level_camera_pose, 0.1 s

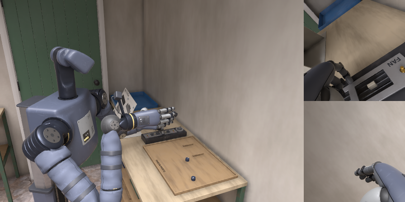R 29 362 876, 37 14 92, 93 -11 -36, 96, tips 15 -12 123, 21 106 124, 4 106 125, -13 107 122, -28 104 102. L 70 830 1552, 8 100 4, 38 0 -93, 32, tips 16 -15 112, 16 -79 113, 6 -45 63, -10 -42 56, -22 -42 51. Base. Camera 871, 0 35 94, 100 0 0
R507591469537514592593489464096t500500500i500500500m500500500r500500500l500500500 L518707638508600504538500407032t500500500i500500500m500500500r500500500l500500500 B500500500

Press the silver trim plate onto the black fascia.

L518707638509600503538500407017t500499500i500501500m500501501
